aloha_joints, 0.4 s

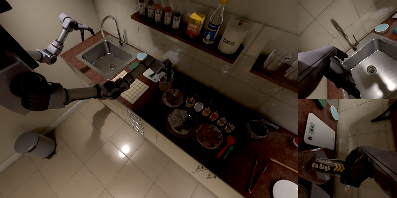R joints 49 10 53 20 -51 -71, 772 -375 1095, 48 -43 -77, 67 74 1, 41, tips 15 19 124, 23 77 125, 5 73 125, -12 42 56, -28 40 51. L joints 28 27 95 26 -86 2, 592 425 1128, 0 0 -100, -100 0 0, 96, tips 15 12 123, 26 -105 124, 5 -106 125, -16 -106 122, -40 -102 103. Torso joints 611. Base. Camera 120 -769 1896, 38 36 -85, 67 -74 -2
[0.490, 0.463, 1.665, 0.458, -1.500, 0.042, 1.00, 0.015, 0.012, 0.123, 0.026, -0.105, 0.124, 0.005, -0.106, 0.125, -0.016, -0.106, 0.122, -0.040, -0.102, 0.103, 0.849, 0.171, 0.931, 0.357, -0.895, -1.238, 0.43, 0.015, 0.019, 0.124, 0.023, 0.077, 0.125, 0.005, 0.073, 0.125, -0.012, 0.042, 0.056, -0.028, 0.040, 0.051, 0.611, 0.000, 0.000, 0.000]

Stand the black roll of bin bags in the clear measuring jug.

[0.492, 0.461, 1.663, 0.457, -1.499, 0.041, 1.00, 0.015, 0.012, 0.123, 0.026, -0.105, 0.124, 0.005, -0.106, 0.125, -0.016, -0.106, 0.122, -0.040, -0.102, 0.103, 0.968, 0.180, 0.590, 0.466, -0.743, -1.361, 0.28, 0.018, 0.052, 0.114, 0.021, 0.058, 0.121, 0.005, 0.058, 0.120, -0.012, 0.043, 0.056, -0.027, 0.039, 0.051, 0.611, 0.000, 0.000, 0.000]
